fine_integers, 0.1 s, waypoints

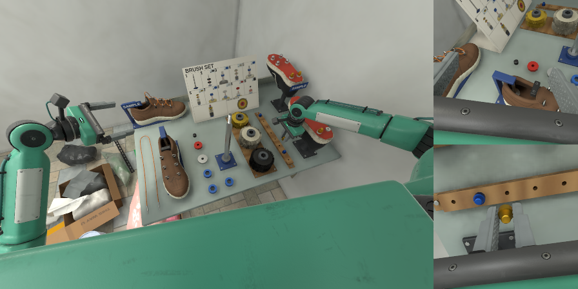R 544 -429 89, 1 0 -100, 99 16 1, 17. L 550 231 353, 55 -71 -44, -83 -47 -29, 110. Base. Camera 124 -13 764, 54 -10 -83, -18 -98 0
54387,-42884,8892,20301,23834,142,1742,54981,23061,35304,19821,-14092,14545,11000,0,0,0

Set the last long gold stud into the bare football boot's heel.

53057,-43045,15653,18876,24986,148,0,55005,23096,35280,19818,-14091,14557,11000,11,61,1
